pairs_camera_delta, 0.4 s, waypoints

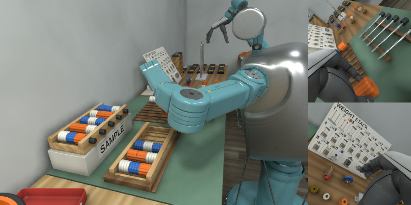R 379 -369 1195, 7 93 37, -80 -18 58, 96, tips 15 -12 123, 21 106 124, 4 106 125. L 51 25 880, 6 92 38, -33 38 -86, 16, tips 15 -26 124, 15 -71 125, 6 -45 63. Base. Camera 447, -7 -93 -37

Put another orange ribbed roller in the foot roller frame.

R: rotation rx=+0.1 ry=+0.0 rz=+0.0 | L: position x=-22 y=+49 z=-116 rotation rx=-0.5 ry=+0.2 rz=-0.1 grip=-15 thumb thumb_x=+2 thumb_y=-20 thumb_z=-6 index index_x=+3 index_y=+20 index_z=-6 middle middle_x=+0 middle_y=+0 middle_z=+0
